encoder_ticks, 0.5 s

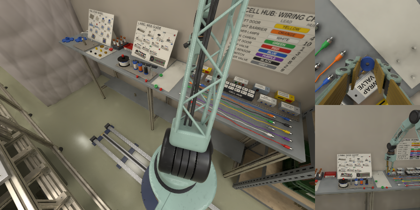R joints 68 31 112 -1 37 -108, 288 -649 65, 0 -1 -100, 64 -77 1, 34. Torso joints 48. Base. Camera 25 148 612, 37 -51 -77, -81 -59 0
2823,2400,3319,2042,2466,822,34,48,0,0,2048

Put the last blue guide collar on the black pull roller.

2739,2366,3308,2045,2515,1023,24,48,0,0,2048
